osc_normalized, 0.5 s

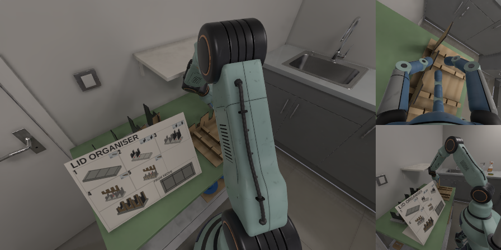R 447 -405 170, -1 -71 -71, -100 2 -1, 28, tips 0 -22 146, 19 11 146, -19 11 147. Base. Camera 30 158 685, 53 -46 -72, -65 -76 0

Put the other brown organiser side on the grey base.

[0.010, 0.001, -0.279, 0.005, -0.004, 0.000, 0.61, 0.000, 0.000, 0.000, 0.000, 0.000, 0.000, 0.000, 0.000, 0.000, 0.000, 0.000, 0.000]
